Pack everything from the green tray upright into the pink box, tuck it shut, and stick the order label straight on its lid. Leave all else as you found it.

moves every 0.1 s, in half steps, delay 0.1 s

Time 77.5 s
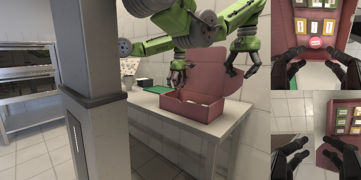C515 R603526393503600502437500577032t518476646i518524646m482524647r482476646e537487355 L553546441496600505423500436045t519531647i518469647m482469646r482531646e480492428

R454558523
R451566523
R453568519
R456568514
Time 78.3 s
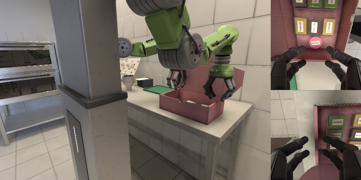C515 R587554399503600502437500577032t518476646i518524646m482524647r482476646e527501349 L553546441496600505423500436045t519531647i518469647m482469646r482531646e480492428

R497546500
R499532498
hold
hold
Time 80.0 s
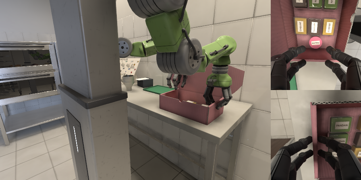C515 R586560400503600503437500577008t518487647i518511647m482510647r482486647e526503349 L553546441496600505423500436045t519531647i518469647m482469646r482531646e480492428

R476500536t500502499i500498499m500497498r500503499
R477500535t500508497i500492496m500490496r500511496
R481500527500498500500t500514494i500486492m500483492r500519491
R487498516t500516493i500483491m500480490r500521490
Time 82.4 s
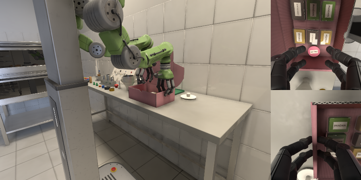C515 R540560453503600502436501577004t518488646i518508646m482508646r482488646e487504394 L512546485496600505423500436045t519531647i518469647m482469646r482531646e439492471

hold
hold
hold
hold
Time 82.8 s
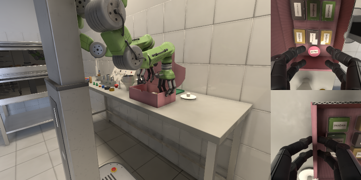C515 R541560452503600502436500577004t518488646i518508646m482508646r482488646e487504394 L513546484495600505423500436045t519531647i518469647m482469646r482531646e439492471

Rt500507497i500490496m500489495r500511495 L488492510499520498500t500495500i500505500m500505500r500495500
Rt500501500i500499500m500499500r500501500 L481484518499542498500m500510500r500490500
Rt500499500i500501500m500501500r500499500 L469476529500568500500t500495500i500505500m500506500r500495500
R499494498t500499500i500502500m500502500r500499500 L463470537500586500500t500495500i500505500m500504500r500495500
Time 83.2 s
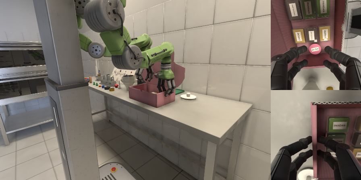C515 R541560452503600502436500577007t519487647i518510647m482509647r482486647e487504394 L509543488498600506409500458036t519526646i518474647m482476646r482524646e436493471

R499478498t500498499i500502499m500502499r500499499 L459464545499598498500t500495500i500505500m500503500r500497500
R497458500t500498499i500502499m500502499r500498499 L461462546497600500500t500499500i500502500
R499436498500496500500t500493500i500509500m500510500r500493500 L465462545498602501500t500495499i500508498m500508498r500492498e488510502
R502424496500488500500e505486506 L470464541500604503500t500499500i500501500m500501500r500499500e495502504
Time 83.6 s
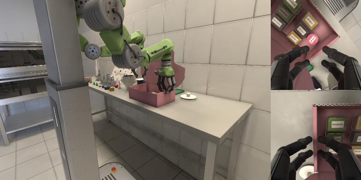C515 R541553452503600503435500576015t518483646i518514646m482513646r482483646e488501394 L502536497502600504404501527026t519521646i518479646m482480646r482520646e430495471

R508428491498460501500e505496506 L477464541500602503500t500496499i500506499m500505499r500495499e498484504
R511438488497432500500i500503500 L478466539500600503500t500501501i500498501m500498501r500503501
R514444486496416501500 L484464537498596501500m500498501
R514444486496412501500i500501500 L492464533498592501500m500497501
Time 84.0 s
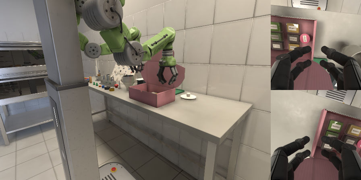C515 R543539450502600502410501544025t518479647i518520646m482520646r482479647e489498396 L498529506503600501445501583024t519520647i518480646m482481646r482519646e431492472

R517440489496412501500 L500464531500590503500
R519438492496410501500 L507464530501588502500
R525436495497410500500 L515460530501592502500
R528436502498412501500 L522458529501596502500
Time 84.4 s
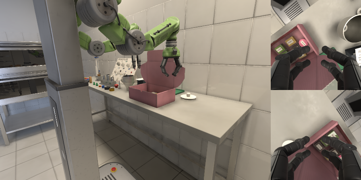C515 R547527448500600501402500483026t518479647i518521646m482521646r482479647e493486398 L499521512502600499506501600025t519521647i518479647m482479647r482521646e436488476

R533436511498422501500e536460530 L529458528501598502500e520472514
R539438522497436500500 L532462525501598502500
R548444535499456498500e553476547 L532464525503584503500
R552454543500474500500 L532472525501564502500
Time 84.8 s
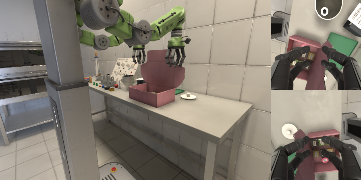C515 R556515452499600499419499441026t518479647i518521646m482521646r482479647e501478406 L505514518500600499566501575025t519521647i518479647m482479647r482521646e444478481

R548474541502488499500 L532486525500536500500
R535494528 L529498522
R516502515 L517500514
hold
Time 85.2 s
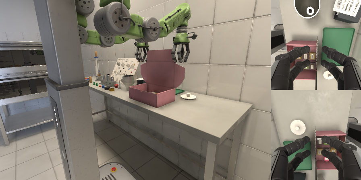C515 R564512459499600499423499437026t518479647i518521646m482521646r482479647e509476412 L512512523499600498578502563025t519521647i518479647m482479647r482521646e450476485

hold
R496498495500500500500 L496498495502500499500
hold
R500500500 L500500500
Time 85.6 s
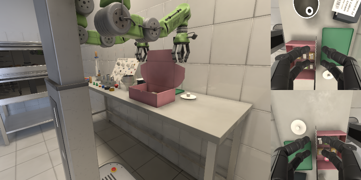C515 R563512459500600499423499437026t518479647i518521646m482521646r482479647e509476412 L511512522499600499578501563025t519521647i518479647m482479647r482521646e450477485

hold
hold
R496520498t500505500i500496500m500496500r500505500e501502502 L497520500t500494500i500505500m500505500r500495500e496512498
R494542500e497506497 L496540501e495524497
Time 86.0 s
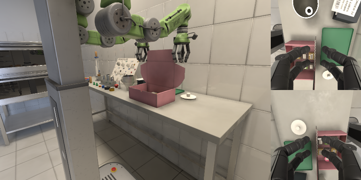C515 R564513459499600499423499437024t518480647i518520646m482520646r482479647e509476412 L512514523499600499578501563023t519519647i518480647m482480647r482520647e450477485

R494554500t500505500i500496500m500496500r500505500e495504497 L496552501t500494500i500505500m500505500r500495500e493530495
R497550500t500505500i500496500m500496500r500505500e493500495 L497550500t500494500i500505500m500505500r500495500e493528495
R499540498t500505500i500496500m500496500r500505500 L499540498t500494500i500505500m500505500r500495500e493520495
R499526498t500505500i500496500m500496500r500505500 L499526498502500499500t500494500i500505500m500505500r500495500e495512497
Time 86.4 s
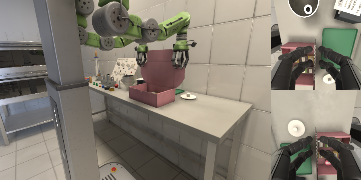C515 R563524459499600499423499437012t518487647i518515646m482515646r482486647e507477410 L511524523499600499578501563008t519511647i518486647m482487647r482513647e449483485

R499510498t500505500i500495500m500496500r500505500 L499510498t499494500i500505500m500505500r500495500
Rt500505500i500495500m500496500r500505500 Lt499495500i500505500m500505500r500495500
Rt500505500i500495500m500496500r500505500 Li500505500m500503500r500495500
Rt500504500i500495500m500495500r500505500 Lt500499499i500500499m500500499r500495500
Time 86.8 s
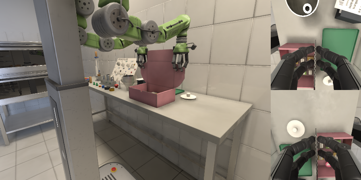C515 R563525459499600499423499437001t519493647i518510647m482510646r482492647e507479410 L511525523500600500578500563000t518506648i518490647m482490647r482508647e448483484

Rt500499500i500499500m500495500r500504500 Lt500492496i500508496m500508496r500494497
R497500500500504500500t500503498i500496498m500497498r500504498 L499500498500496500500t500487494i500516493m500516493r500487493
R492500496500520500500t500509496i500488495m500490495r500511495 L495498494500480500500t500484492i500521489m500521490r500483490
R485500492502538499500t500514493i500482491m500483491r500518490 L490498488500462500500
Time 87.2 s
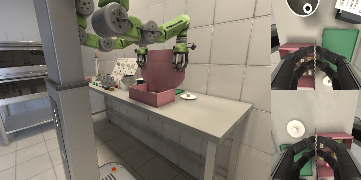C515 R563525459499600499419499441000t519494647i518509647m482509646r482494647e506479410 L511525523500600500574500567000t518505647i518491646m482491646r482505646e448483484

R478498490502554499500t500515493i500481490m500481490r500519489 L484498482500446500500i500520490
R475498489500564500500t500514493r500518490 L483496477500436500500
R471498493500572500500 L486496475500428500500
R471498496500576500500i500482491 L492498472500424500500
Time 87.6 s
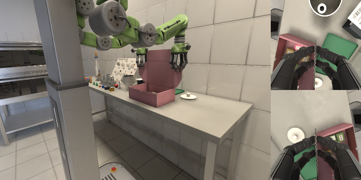C515 R559525457500600500402500480000t519494646i518508646m482508646r482495646e503483408 L508525519499600500540500592000t518505647i518492646m482492646r482505646e444481481

R467500499500578500500 L494498471500422497500
R467500502503578500500 L496500467502422496500
R463500503507578496500e476522484 L495500463502422493500
R460502502510578494500e469520476 L493502461502422490500
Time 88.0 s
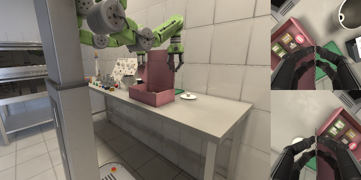C515 R553525457502600501406501534000t519494646i518508646m482508646r482494646e499487405 L507526513501600502486499599000t518505647i518492646m482492646r482506646e439479477

R459506501513576491500 L493504461506424485500
R457510499518570490500 L492508460507430481500
R455516493524558485500 L486514459511442473500
R454524486529544478500 L478522458516456466500
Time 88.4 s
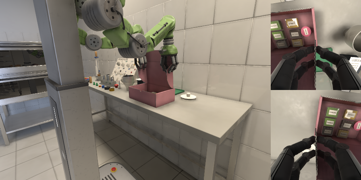C515 R545527457512599510433501574000t519494646i518508646m482508646r482494646e491496398 L506527506512599510441499580000t518505647i518491646m482493646r482506646e428483471

R452536475534526466500 L465534459523474459500
R453548466538512458500 L458544460532488454500
R455556465541502452500 L456552464538498452500
R462560467540498451500 L459556470542502454500
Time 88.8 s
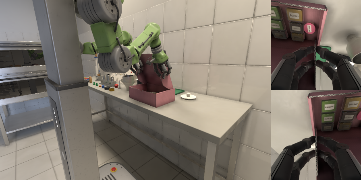C515 R537535452540586531442498582000t518494646i518508646m482508646r482495646e473505371 L499536498539586532431504573000t518505647i518491646m482493646r482506646e399490464

R470558473535496455500 L466554476540506458500
R478552480529494463500 L476548484534506466500
R485540489521494472500 L487536490525506476500
R492524494 L496520495512502487500
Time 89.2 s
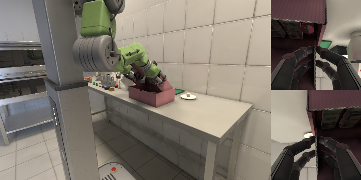C515 R532544448560565547440497580000t518494646i518508646m482508646r482495646e471498345 L494544495559565548435503576000t518505647i518491646m482492646r482506646e382492474

R499510498503498495500
hold
hold
hold
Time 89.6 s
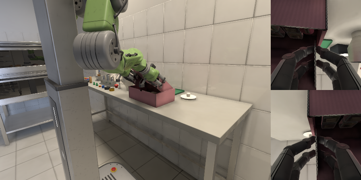C515 R532545448561563549439497579000t518494647i518508646m482508646r482494646e472497344 L494545495560563549435503576000t518505647i518491646m482493646r482506646e381492475

Rt500508497i500490496m500490496r500510496
Rt500501500i500499500m500499500r500501500
Rt500499500i500501500m500501500r500499500
Rt500499500i500501500m500501500r500499500
Rt500498499i500502499m500502499r500498499
Rt500498499i500503499m500502499r500498499
Rt500494499i500505500m500506500r500493500 Lm500517491
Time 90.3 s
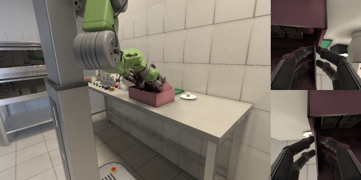C515 R532545448561563549439497579003t518491647i518510646m482511646r482492646e472498344 L494545495560563549435503576000t518505647i518491646m482493646r482506646e381492475

R500500500t500493500m500505501
Rt500495500i500503501m500502501
Rt500499500
hold
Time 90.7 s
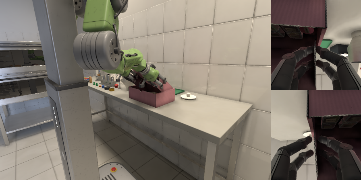C515 R532545448561563549439498579014t518484646i518514646m482515647r482486646e472498344 L494545495560563549435503576000t518505647i518491646m482493646r482506646e381492475

hold
R493494495
R480482483
R468470472
R462466467
